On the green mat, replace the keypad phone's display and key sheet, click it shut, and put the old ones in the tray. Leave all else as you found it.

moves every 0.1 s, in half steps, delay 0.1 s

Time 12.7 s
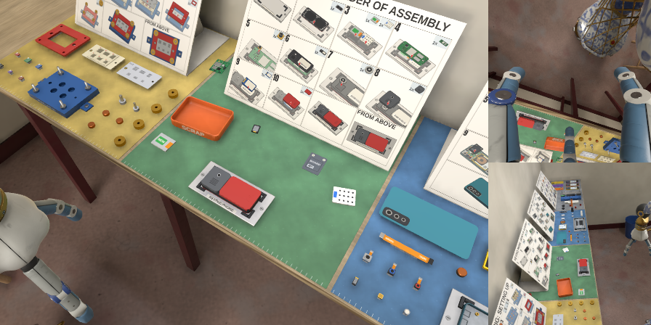C554 R437613290499600500424500565142t500418647i571541647m429541647e371507270

hold
B502498500
B507494500
B514488500
B521482500
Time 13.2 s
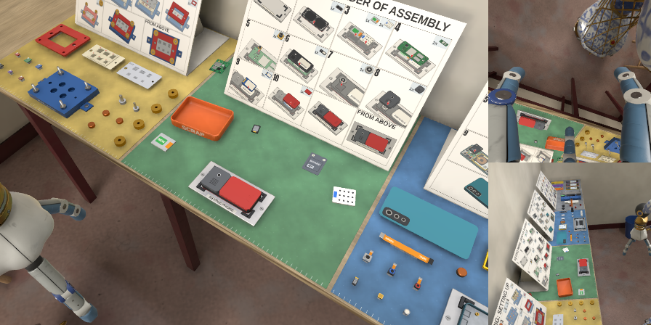C554 R439613290500600500424500565142t500418647i571541647m429541647e373507271

B528476500
B534471500
B539467500
B542464500
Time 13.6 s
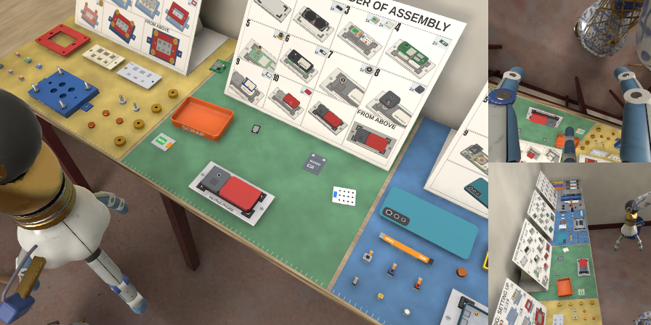C554 R458613294500600500424500565142t500418647i571541647m429541647e393507274

B545461500
B547460500
B548459501
B547460501
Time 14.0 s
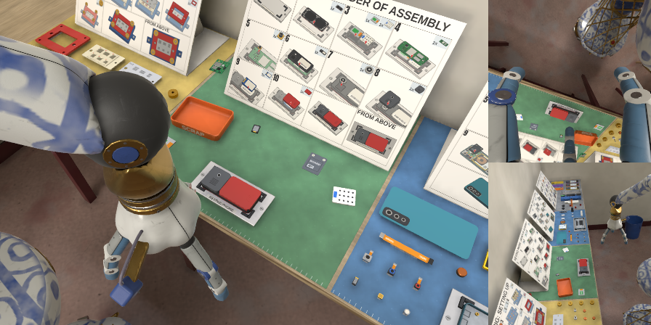C554 R481613297499600500424500565142t500418647i571541647m429541647e412507277

B545462500
B542464500
B538468500
B532472500
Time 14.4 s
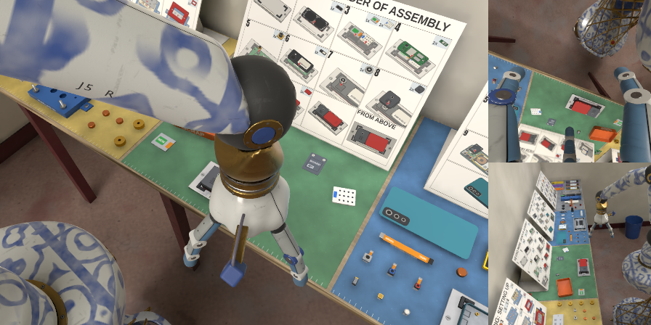C554 R505613301499600500424500565142t500418647i571541647m429541647e437507281

B526477500
B520483500
B513490500
hold
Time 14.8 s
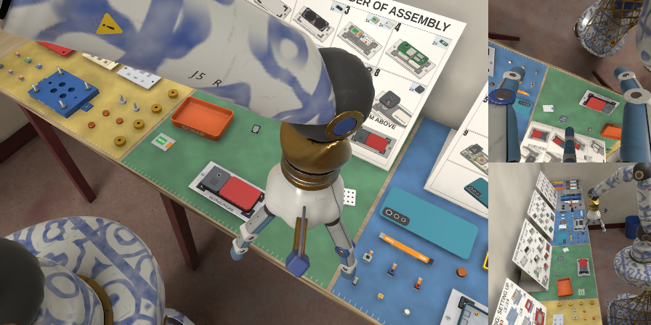C554 R518613303499600500424499565142t500418647i571541647m429541647e452507283

hold
hold
hold
R497504508t500503500i498499500m502499500
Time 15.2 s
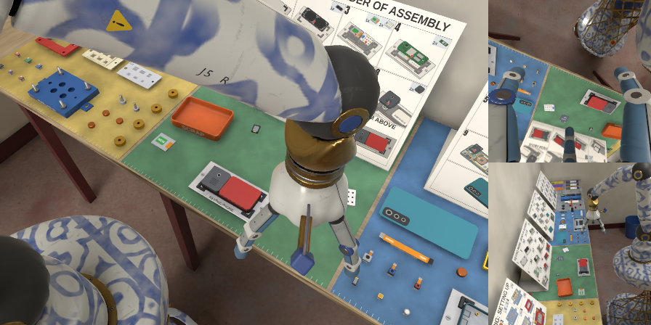C554 R519613304499600500424500565142t500418647i571541647m429541647e453507284

R492508516500498500500t500508500i493496500m507496500
R490514528t500512500i490494500m510494500
R487518536500498500500t500511500i491495500m509495500
R485520537500498500500t500508500i491495500m509495500
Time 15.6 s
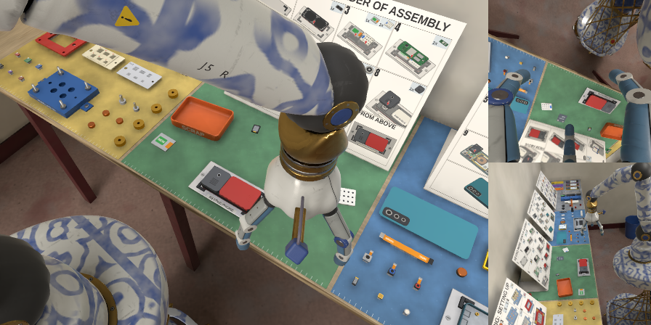C554 R517615308499600500423500564128t500428647i563536647m438536647e454507285

R485518537500496500500t500506500i491495500m509495500
R485518537t500505500i491495500m509495500
R485520537502496501500t500505500i491495500m509495500
R487520538t500506500i491495500m509495500
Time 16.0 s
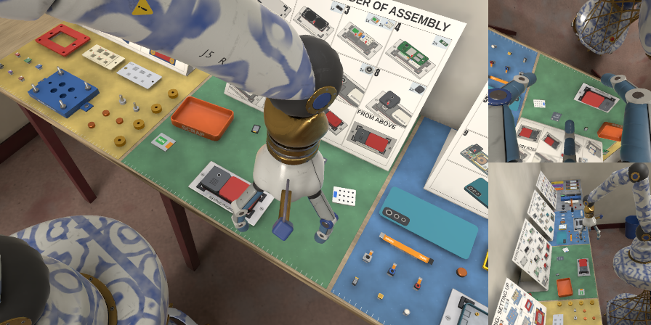C554 R513620317499600500422500562105t500437647i551530647m449530647e456508289

R485520537501498498500t500507500i491495500m509495500
R484520539501496498500t500508500i490494500m510494500
R485518537t500508500i490494500m510494500
R487518538502498501500t500508500i491495500m509495500
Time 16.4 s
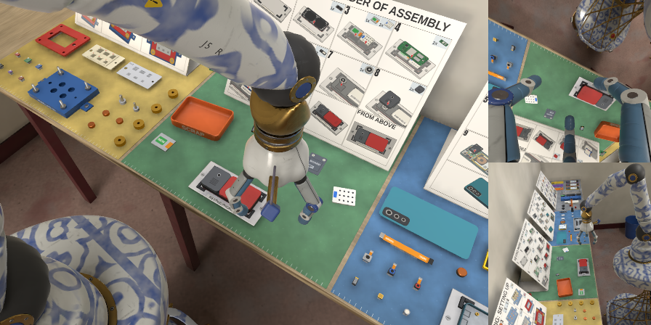C554 R511624324500600500420500560085t500444647i542524647m458524647e457509292

R487520538500498500500t500508500i496497500m504497500
R485520537500496500500t500509500i497498500m503498500
R485520537t500503499i498499499m502499499
R485518537502498501500t500509498i485491496m515491496
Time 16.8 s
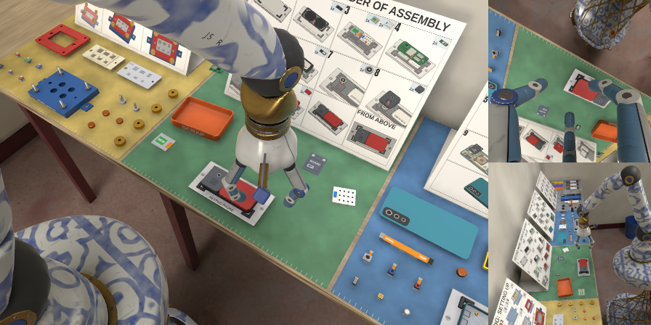C554 R508628332500600499419500559069t500455647i536520647m464520647e459510296

R485518537502496501500t500502500i499500500m501500500
R487520538t500505500
R487522538500498500500
R486524533500498500500
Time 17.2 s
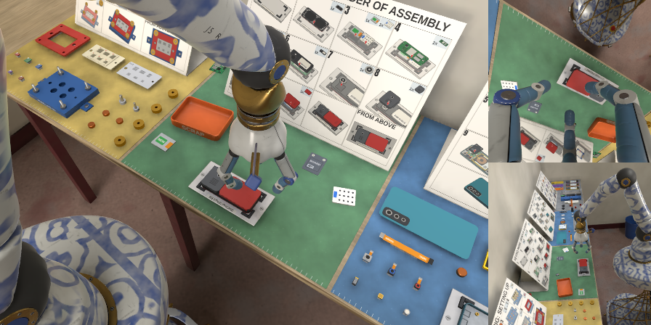C554 R505633341500600500418500557062t500460646i533519647m467519647e462513303

R488526530
R493526519503498499500
R497522509
R499512502
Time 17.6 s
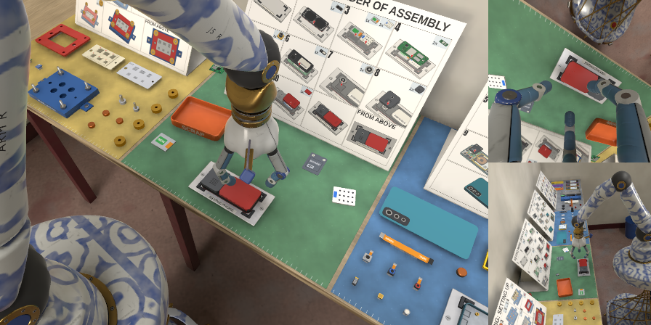C554 R503638345500600500417500556063t500461646i534520647m466520647e463515307

R498504499500500500500
hold
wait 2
R496508499
R493518495
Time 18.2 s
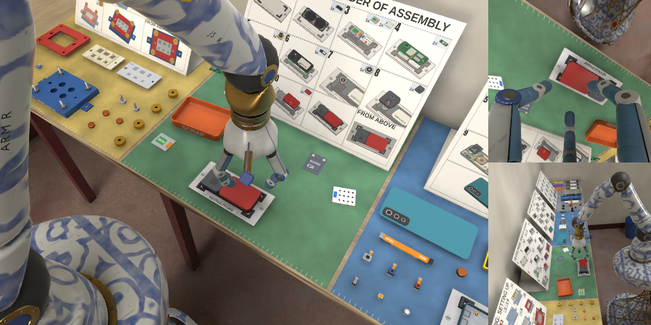C554 R503639345500600500417500556063t500461646i534520647m466520647e464515308

R486534491
R482544485
R485544488
R490536492
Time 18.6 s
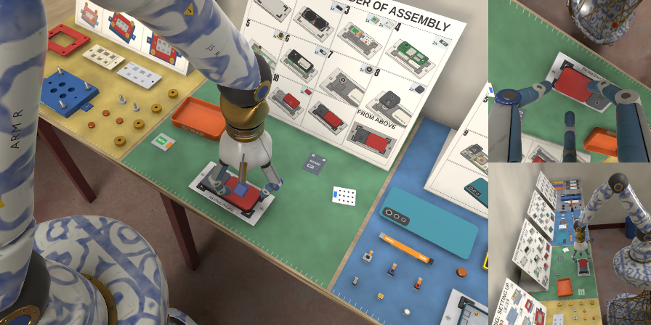C554 R500645343500600500417500556063t500461646i534520647m466520647e466517310

R493526495
R497520497t500502501i497498500m503498500
R501512498t500508501i492495500m508495500
R500506500t500512500i489494500m511494500
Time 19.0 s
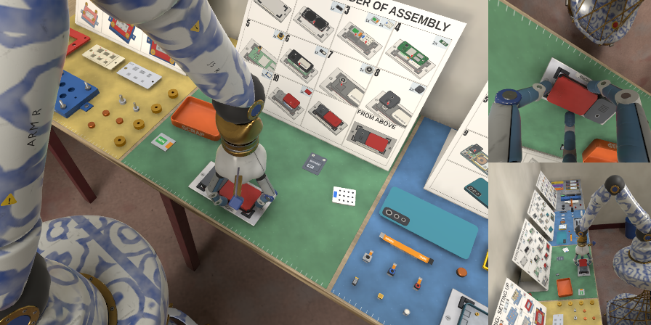C554 R499652342500600500417500556062t500461646i534520647m466520647e468520313

Rt500500499i500500499m508495500
Rt500504498i495497498m504498498
Rt500507497i491495496m507496496
Rm506497497
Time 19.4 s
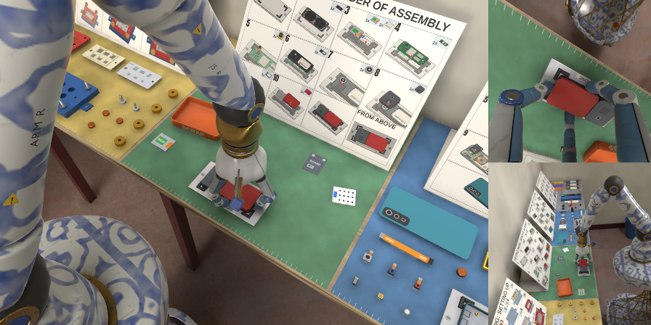C554 R499652342500600500417500556057t500462647i532518647m470517648e469520313

Ri491496498m507497498
Ri492497498
hold
hold
hold
hold
hold
Rt500512497i485493496m514493496
Rt500520494i476487491m523488491
Rt500524492i472485488m528486488
hold
Ri472486488
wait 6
R499498502
R499496502
R499494502
hold
R497492501i471487487m527488487
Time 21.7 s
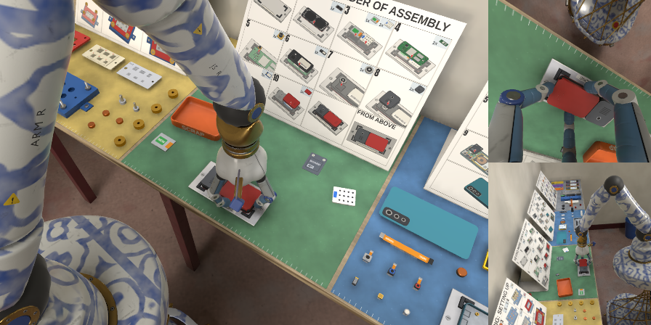C554 R499652342500600500417500556052t500465646i531516646m471516646e469520313

R497494501
Rt500513495i469493487m529493487
R497494501
R497492501
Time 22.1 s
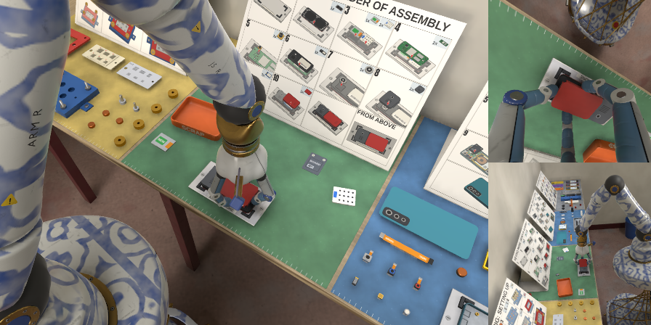C554 R499651342500600500417500556045t500472645i530513646m471512645e468519312

R498490499i470494488m529495488
R498488499
R500490500t500511496
Rt500510496m530494488
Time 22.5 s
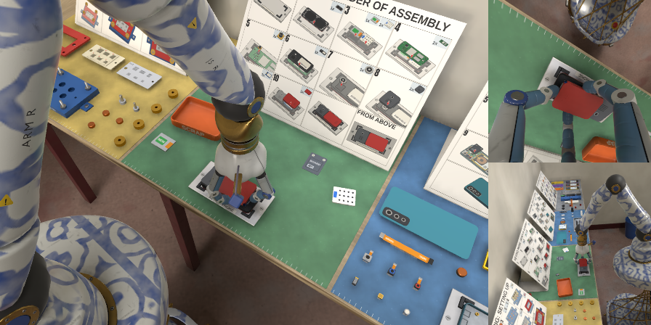C554 R499649342500600500417500556045t500474644i531514646m471513645e467518311

R500500500499500502500t500509497
R500500500i469493487m530494488
Rt500508497
R500494500t500507497i470494488m529495488
